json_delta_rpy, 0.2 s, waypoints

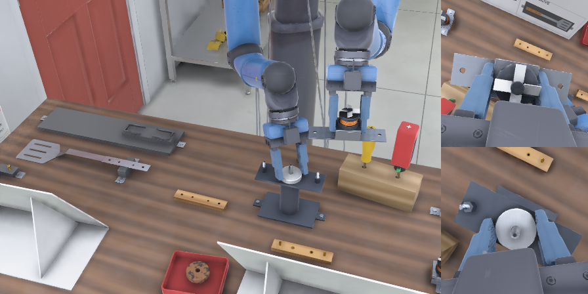R 526 -175 135, 42 5 -91, 13 -99 0, 51. L 609 -84 318, 43 -12 -90, -28 -96 0, 50. Base. Camera 1454 -437 1009, -77 8 -64, 15 99 -5

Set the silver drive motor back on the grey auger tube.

{"right": {"position": {"x": -0.2, "y": 0.3, "z": -0.3}, "rotation": {"roll": 0.0, "pitch": 0.1, "yaw": 0.0}, "grip": 0.70}, "left": {"position": {"x": -1.0, "y": -0.2, "z": 1.3}, "rotation": {"roll": -0.1, "pitch": -0.5, "yaw": -0.9}, "grip": 0.32}, "base": {"forward": 0.1, "left": -0.7, "turn_left": 0.0}}
